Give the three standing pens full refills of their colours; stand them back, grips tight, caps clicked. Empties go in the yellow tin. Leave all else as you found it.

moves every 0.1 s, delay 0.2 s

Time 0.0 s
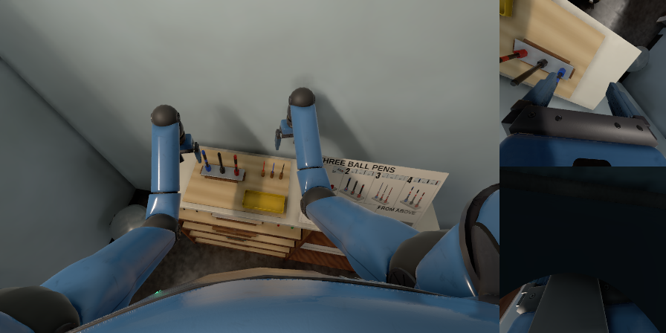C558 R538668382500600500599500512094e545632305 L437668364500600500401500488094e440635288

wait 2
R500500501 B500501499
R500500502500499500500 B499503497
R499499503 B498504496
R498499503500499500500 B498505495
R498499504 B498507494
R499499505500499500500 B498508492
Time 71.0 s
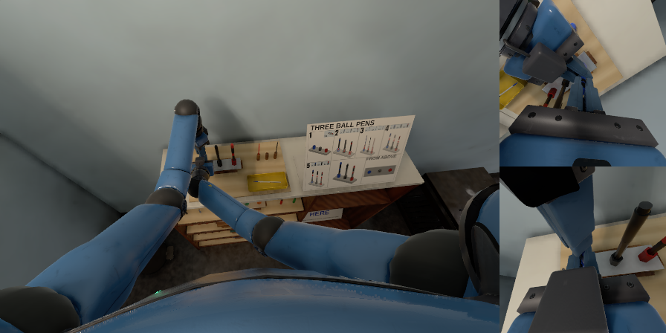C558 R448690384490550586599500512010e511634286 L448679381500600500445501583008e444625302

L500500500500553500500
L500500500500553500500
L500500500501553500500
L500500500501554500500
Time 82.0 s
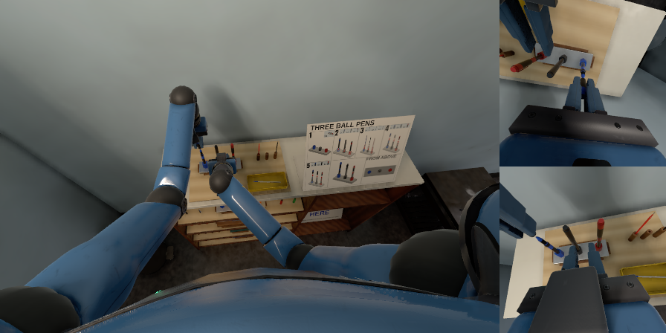C558 R471674374491561579599500511023e533645271 L448665381500600500401500489012e445624303

L500503500
L500507500
L500512500
L500515500
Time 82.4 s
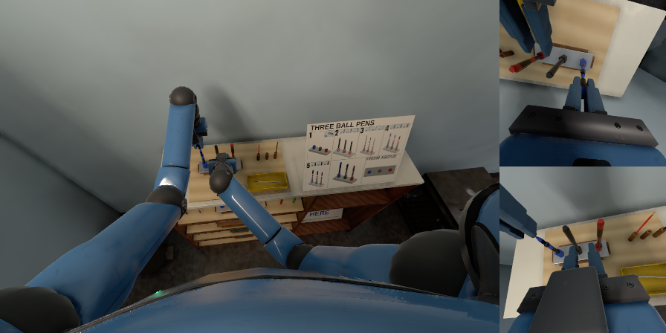C558 R471675373491561579599500511023e533645270 L448667381500600500401500489012e445624302

L500517499
L500517500
L500513500
L500508500
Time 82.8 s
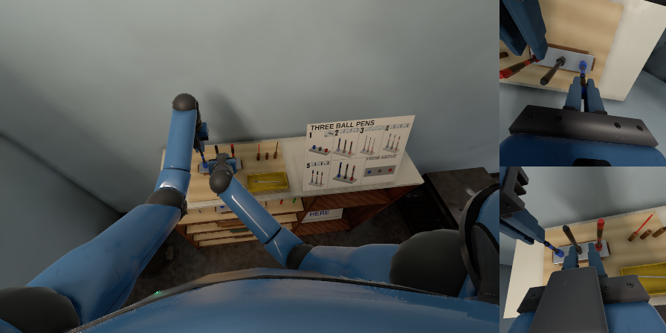C558 R471674373491561579599500511023e533645271 L448674381500600500401500489012e445625301

L500506500
L500506499
L500506499
L500507499
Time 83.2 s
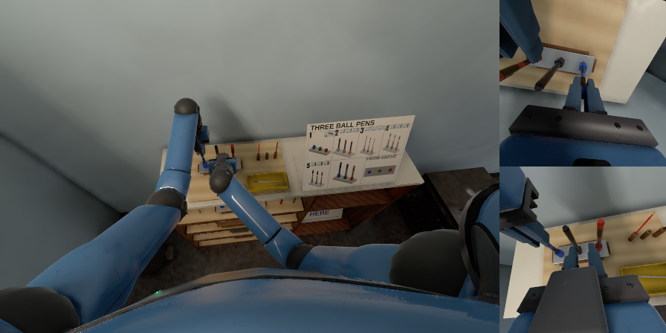C558 R471674373491561579599500511023e533645271 L448677381500600501401500489012e445625301

L500507499
hold
hold
L499504500
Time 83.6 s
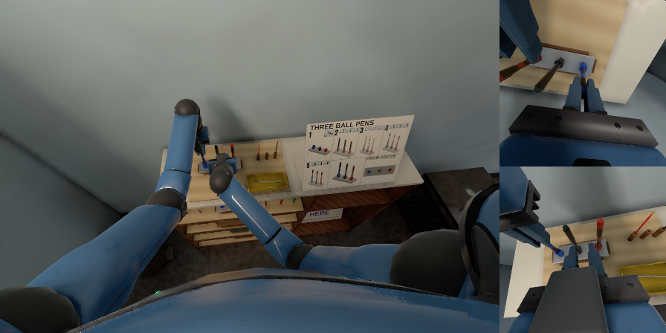C558 R471674374491561579599500512023e532645271 L448677382500600501401500489012e444625302

L500502499499500500520
L500501499
hold
hold
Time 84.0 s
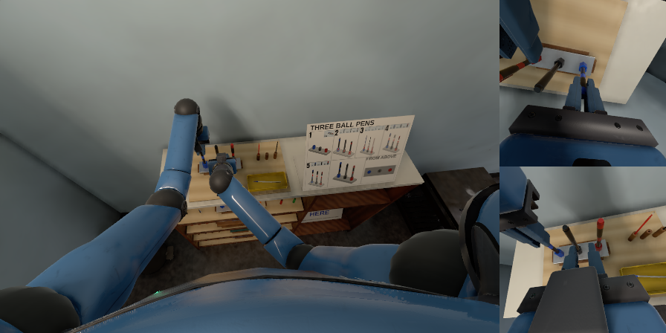C558 R471674373491561579599500511023e533645271 L448677381500600500401500489012e445625301

hold
L500499500
R499501500500500500508 L500497500
R496509501502500500500 L500488500
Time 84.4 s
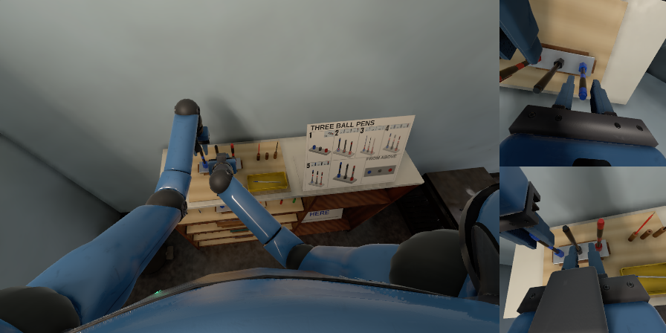C558 R471674373491561579599500511023e533645271 L448678381500600500401500489032e445625301

R492518502505500501500 L501477500
R489524503507500501500 L508471501
R488526504507500501500 L518471502
R490521503506500501500 L528481503
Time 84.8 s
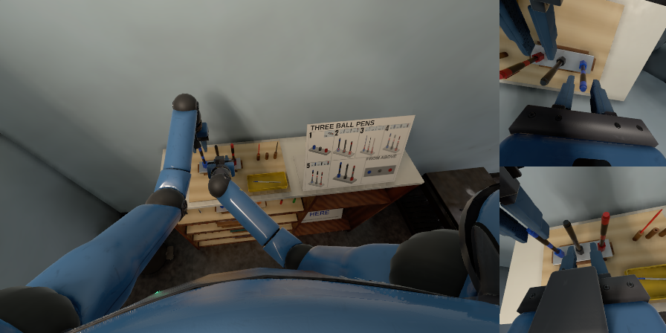C558 R468682374491556582599500511031e531645271 L449669381500600500401500489032e445624302

R493514502504500501500 L533494504
R497507500502499500500 L528501502
R499502500 L520500502
R500500499500500500500 L510499501
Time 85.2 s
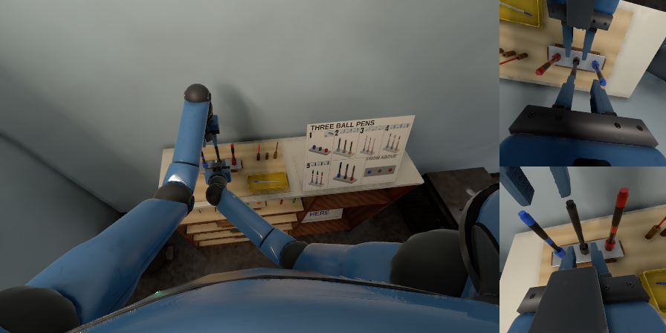C558 R465688375490550586599500512031e529644272 L461665382500600500401500489032e451622304

L503500500
hold
hold
R499502508 L499508500
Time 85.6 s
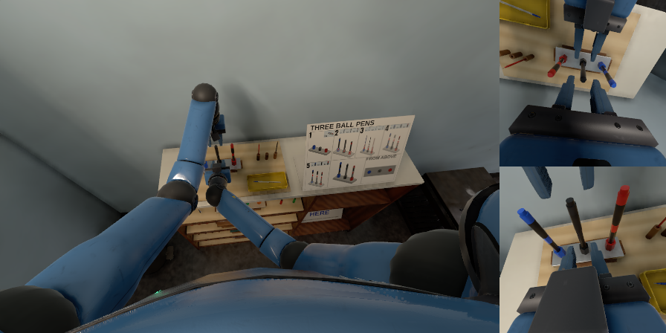C558 R465688375490550586599500512031e529644272 L464665383500600500401500489032e452621305

R498504516501500500500 L499517500
R497503519 L499522500
R497503517 L499522500
R498503514 L500518500
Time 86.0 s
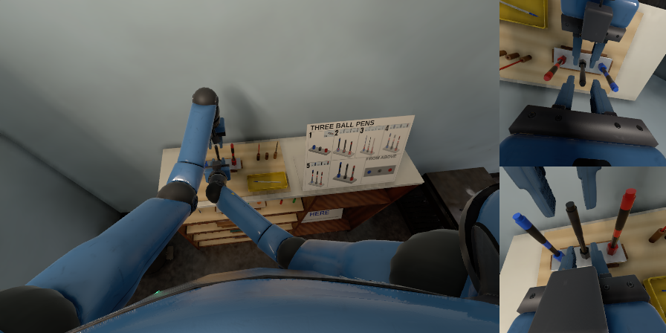C558 R464690381490550586599500511031e526642276 L464671383500600500401500489032e452622304

R499501512 L500513500
R500500506 L501507499
R500500501
hold
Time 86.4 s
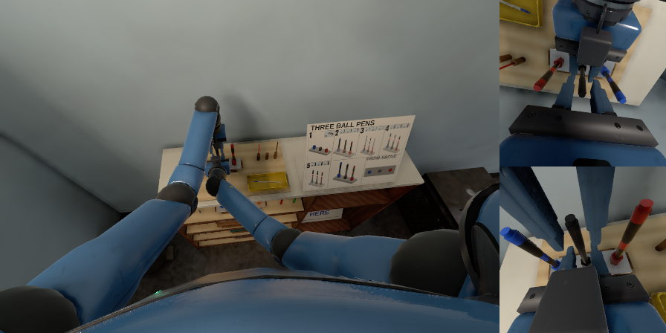C558 R464690386490550586599500511031e523640280 L464677383500600500401500489032e452622304

R500499500500500500470 L500499500500500500468
hold
R500500500
hold
hold
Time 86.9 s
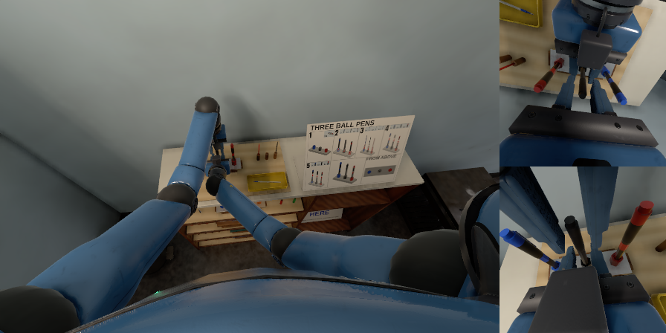C558 R463690386490550586599500511024e523640280 L464677383500600500401500489031e452622304

hold
hold
hold
L500497500
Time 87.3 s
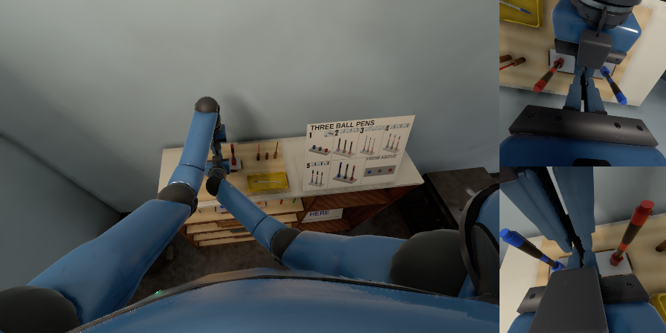C558 R463691386490550586599500511010e523640280 L464677383500600500401500489012e452622304

L500493500
L500489500
L500487499
L500483499
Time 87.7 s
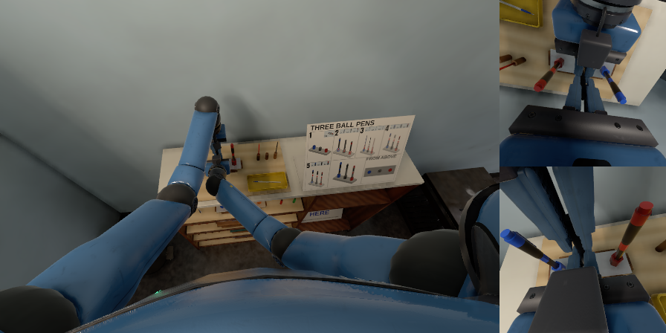C558 R464691386490550586599500511010e523640280 L464675383500600500401500489012e452622304

L500479500
L500480500
R500499500500500500516 L500485500
L500492500
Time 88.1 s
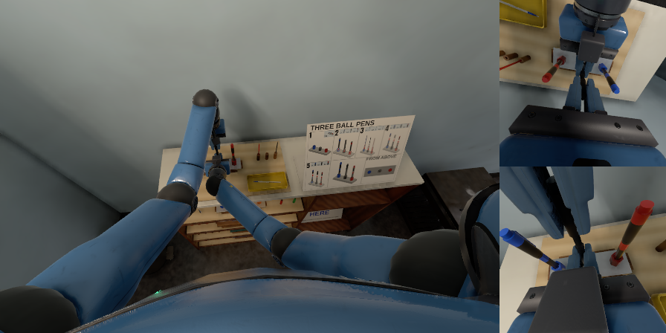C558 R464691386490550586599500511010e523640280 L464668383500600500401500489012e452621305

hold
R500500499
hold
hold
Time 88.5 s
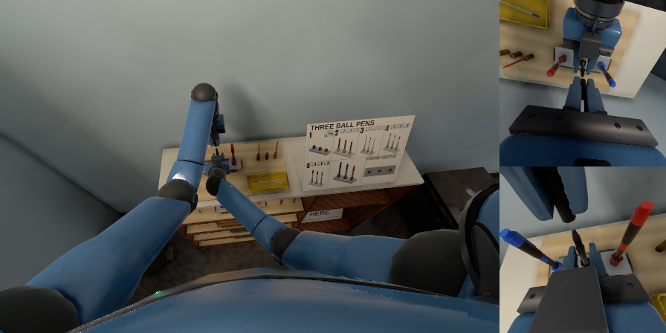C558 R464690386490550586599500511026e523641280 L464665383500600500401500489012e452621305

L500500499
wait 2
R502497490499500500500
R505493481497500500496
R513487477496500500500
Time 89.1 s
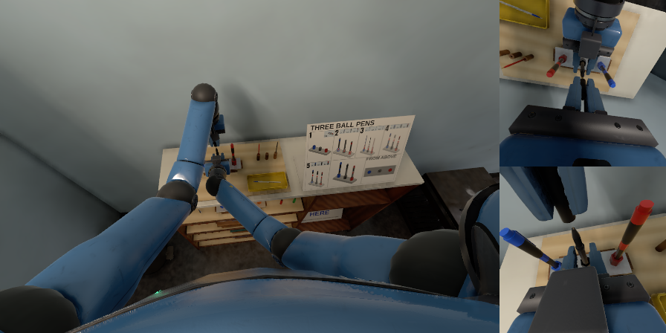C558 R464690385490550586599500511026e524641279 L464665382500600500401500489012e452621305

R522482478496500499500 L499499498
R532480486495500499500 L494500488
R537478495495501499500 L488502477
R534480500496501499500 L481505466
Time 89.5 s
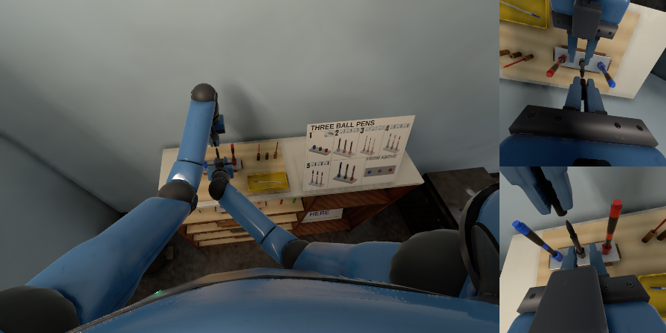C558 R471684376490555583599500512023e534646270 L463665382500600500401500489012e451623303

R528483500497500499500 L477511460
R521487500497500500500 L480526465
R515491500 L485540474
R508496500 L491549485
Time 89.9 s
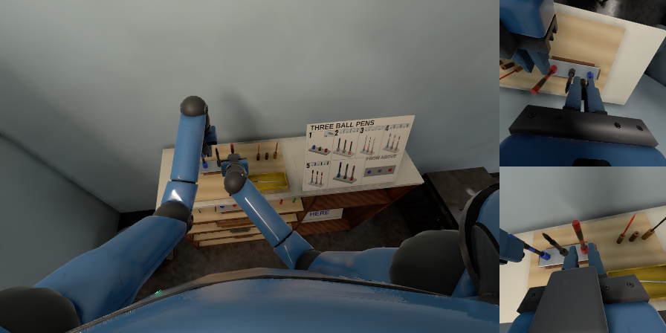C558 R484676375491560579599500512022e540647266 L455669367500600501401500489012e447634289

L496553493
R501500501 L498549496
L498542496
L498530497
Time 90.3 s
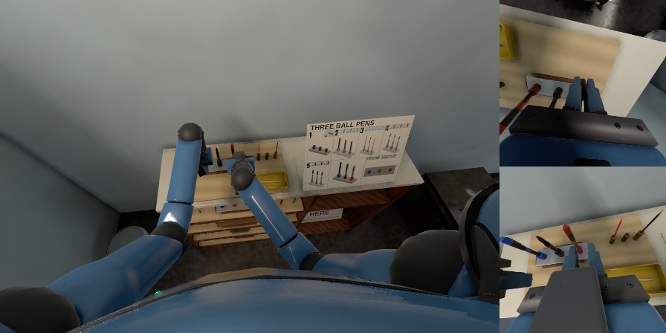C558 R487675375491561579599500511022e540647265 L451690361500600499401500489012e445639282

L499520497
L500514499
L500510499500500500514
L500505500
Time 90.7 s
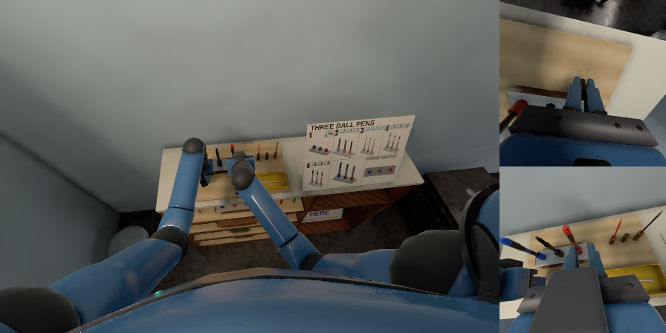C558 R487675375491561579599500511022e541647265 L451703360500600500401500489012e445639280

hold
hold
hold
hold
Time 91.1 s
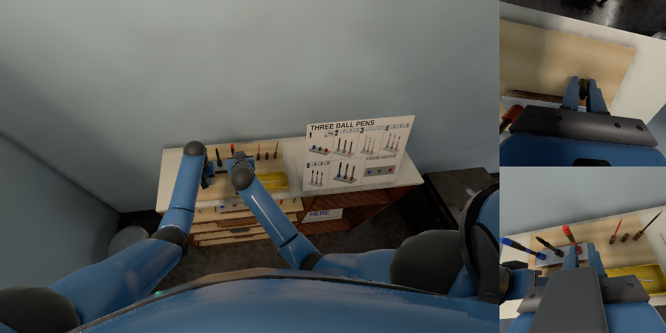C558 R487675375491561579599500511022e540647265 L451705360500600500401500489026e445639280

hold
hold
L500488500
L500476500500502500500
L501469501500514500500
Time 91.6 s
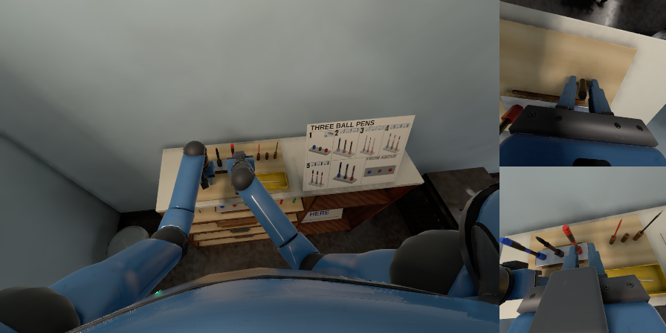C558 R487675375491561579599500511022e540647265 L451704360500600500401500489026e445639280

L502467503500529500500
L503466505500541500500
L503467506500549500500
L503468507500552500500
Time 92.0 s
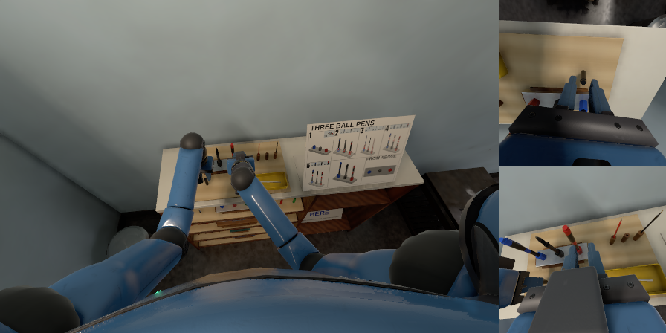C558 R487675375491561579599500511022e541647265 L451690361500600500402500519026e445639282

L504469506500553500500
L505471507500554500500
L505473509500553500500
L506477511500553500500
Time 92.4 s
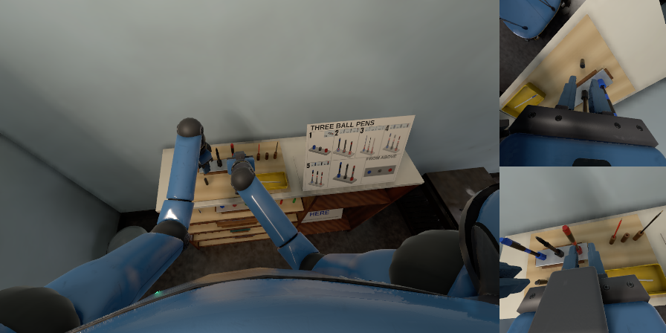C558 R487675375491561579599500511022e541647265 L453677363500600501444500583026e446636286

L508483513500553500500
L509489516500553501500
L510494518500553501500
L511497520500553500500
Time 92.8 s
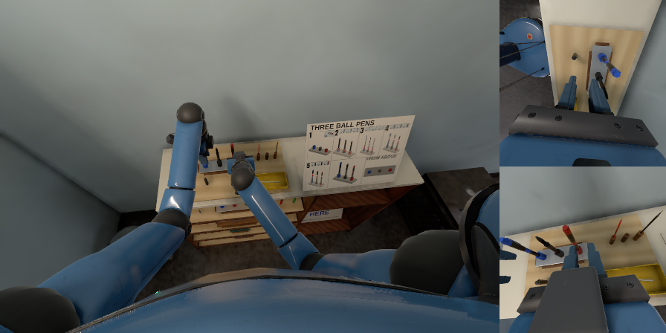C558 R487675375491561579599500511022e541647265 L456668369501600500521500598026e448631294

L512499520500551500500
L511501519501547500500
L509501517501541499500
L507500513500531499500
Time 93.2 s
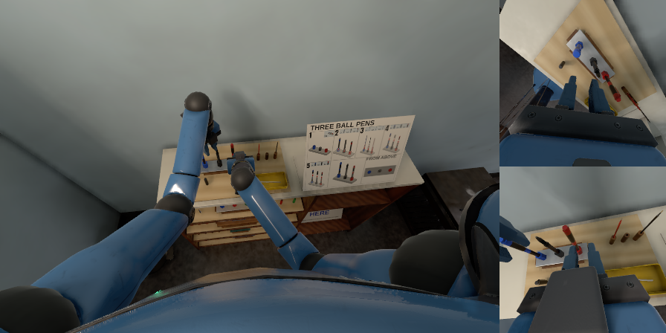C558 R487675375491561579599500511022e540647265 L461667377500600500584500554026e451625301

L505500509500521500500
L502500504501511500500
L501499501501503500500
hold
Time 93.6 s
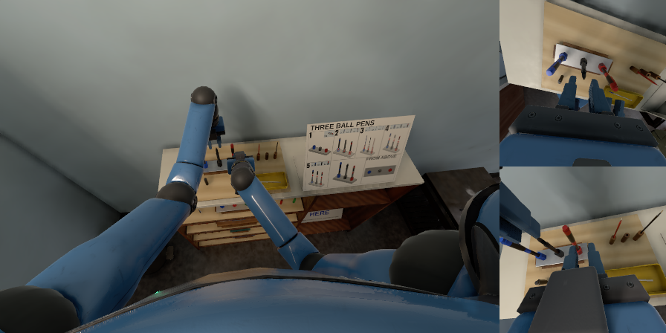C558 R487675375491561579599500511022e540647265 L464667383500600499599500515026e452621305

hold
L500508500
L500517500
L500521499
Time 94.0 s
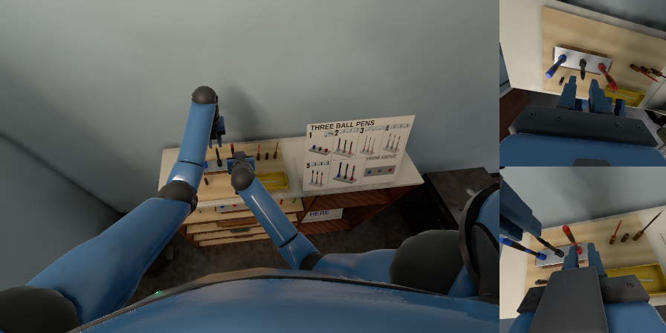C558 R487675375491561579599500511022e540647265 L464667383500600500599500514026e452622305

L500520500
L500517500
L500513500
L500507499
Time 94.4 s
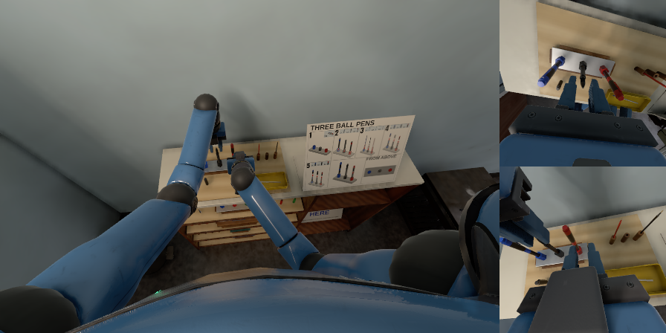C558 R487675375491561579599500511022e541647265 L464677383500600500599500514026e452622304

hold
hold
L500500500500500500474
hold
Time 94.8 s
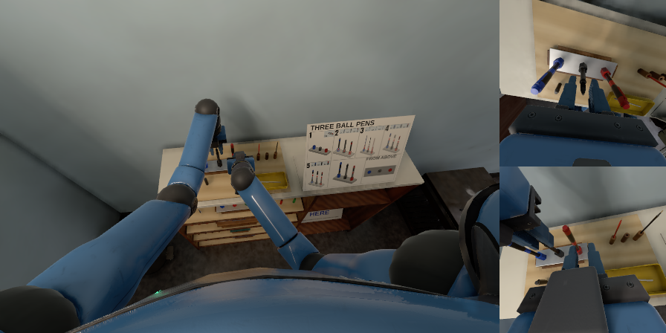C558 R487675375491561579599500511022e540647265 L464679383500600500599500514026e452623303

L500499500
hold
hold
hold
hold
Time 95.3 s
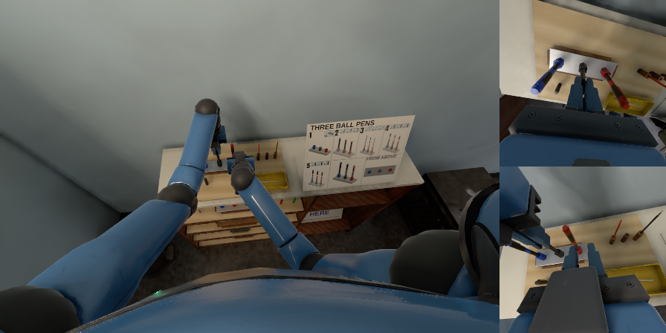C558 R487675375491561579599500511022e540647265 L464679383500600500599500514008e452623303

hold
L500500500500478500500
L500500500500455500500
L500500500500447500500
L500500500500446500500
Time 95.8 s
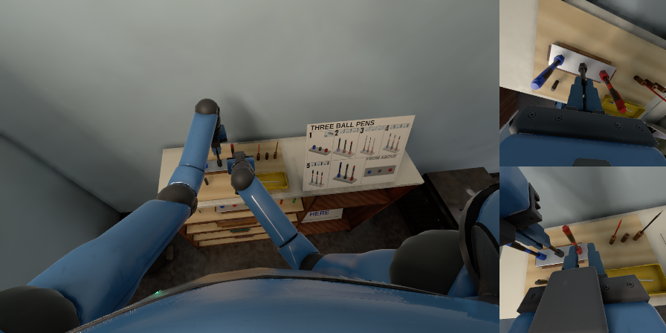C558 R487675375491561579599500511022e540647265 L464679383500600500589500546008e452623304

L500500500500446500500
L500500500500446500500
L500500500499447500500
L500500499499447500500
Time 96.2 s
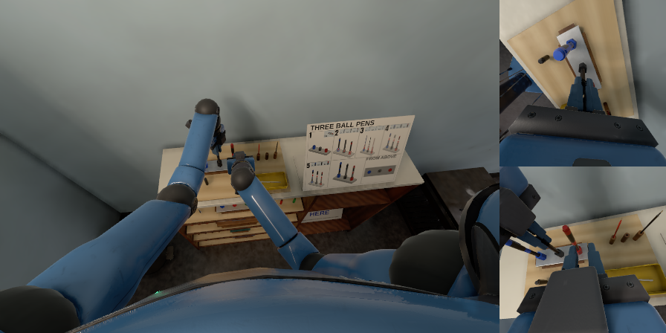C558 R487675375491561579599500511022e540647265 L464679383500600500527500596008e452623304

L500500500500446500500
L500500500500446500500
L500499500500447500500
L500499500500447500500
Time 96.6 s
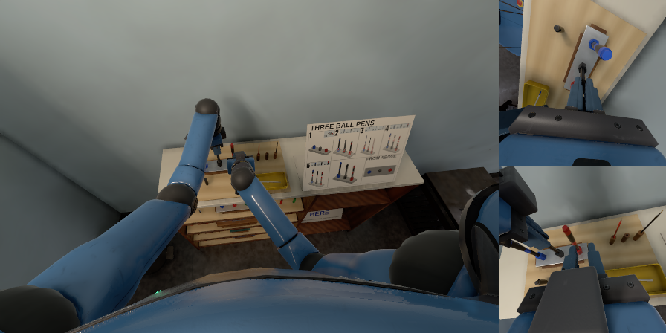C558 R487675375491561579599500511022e540647265 L464679383500600500449500586008e452622304

L500500500500446500500
L500500500500446500500
L500500500500446500500
L500500499500447500500
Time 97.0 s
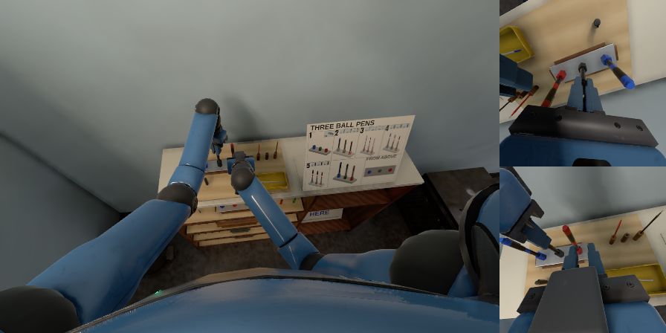C558 R487675375491561579599500511022e540647265 L464679383500600500402500522008e452622304

L500499499500447500500
L500500500500446500500
L500500500500446500500
L500499500500447500500
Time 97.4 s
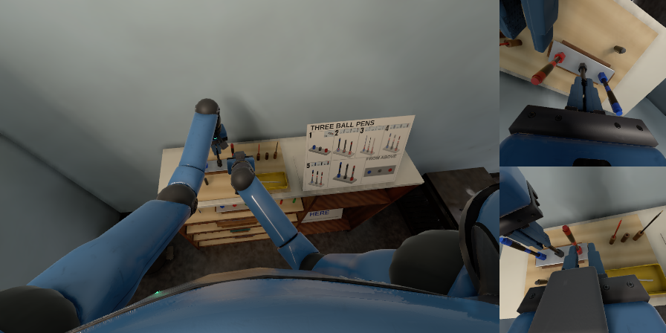C558 R487675375491561579599500511022e540647265 L464679383500600500417500444008e452622303

L500500500500447500500
L500500500500446500500
L500499500500446500500
L500499500500447500500
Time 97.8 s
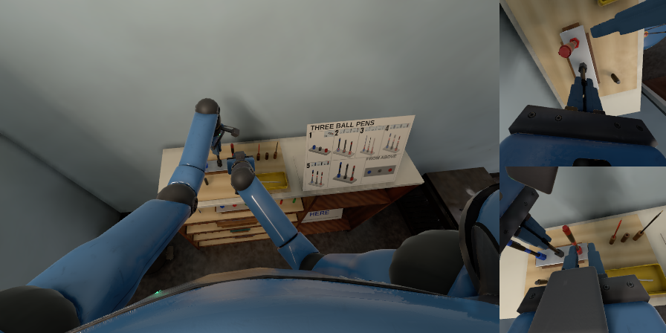C558 R487675375491561579599500511022e540647265 L464679383500600500484500401008e452622304

L500500500500446500500
L500500500500446500500
L500499499500447500500
L500499499500450500510
